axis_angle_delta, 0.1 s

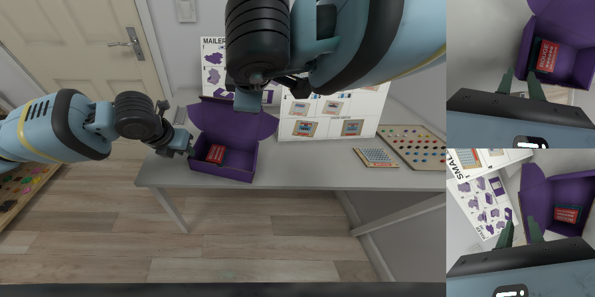R 560 -63 256, 68 -13 -72, -71 13 -69, 30. L 527 117 86, 34 -25 -91, -25 -95 17, 30. Base. Camera 217 0 449, 67 0 -75, 0 -100 0

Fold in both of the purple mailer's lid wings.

right position: 0.1 -2.0 1.0; rotation: 0.51 0.85 0.12 8.1
left position: -0.4 0.4 3.6; rotation: 0.29 -0.01 -0.96 7.8
base: 0.0 0.0 0.0
